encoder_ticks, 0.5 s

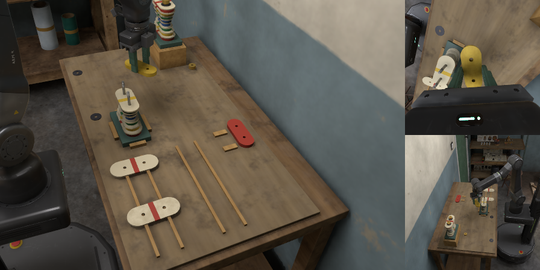R joints -31 21 87 0 72 86, 465 173 187, 0 1 -100, 82 58 0, 42. Torso joints 372. Camera 250 -843 823, 29 69 -67, 93 -36 4
1691,2288,3039,2053,2864,3027,42,372

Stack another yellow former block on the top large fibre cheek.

1732,2203,3107,2048,2882,3228,31,372
